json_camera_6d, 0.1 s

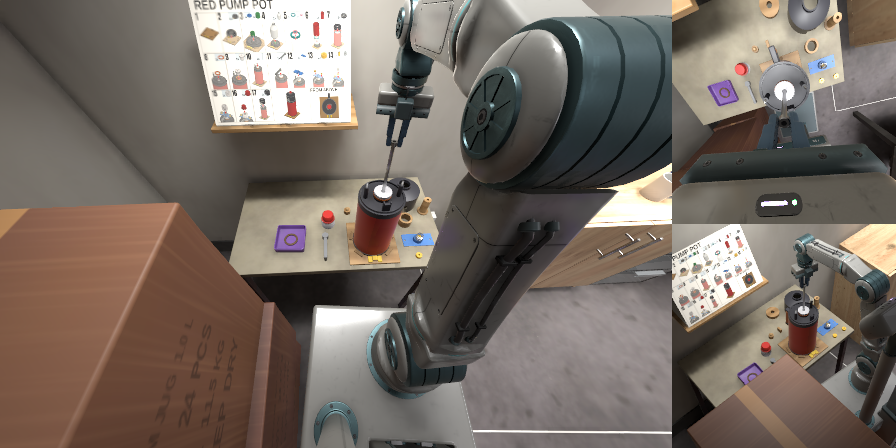R 147 -209 561, 0 59 81, 98 14 -11, 17. Base. Head 2 54. Camera 1512, 0 -58 -81
{"arm": {"position": [0.147, -0.209, 0.561], "rotation": [0.178, -0.793, 0.582, 0.984, 0.142, -0.107], "gripper": 0.017}, "base": [0.000, 0.000, 0.000], "head": [0.038, 0.948]}

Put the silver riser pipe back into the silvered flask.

{"arm": {"position": [0.148, -0.183, 0.596], "rotation": [0.178, -0.794, 0.581, 0.984, 0.142, -0.107], "gripper": 0.010}, "base": [0.000, 0.000, 0.000], "head": [0.037, 0.947]}
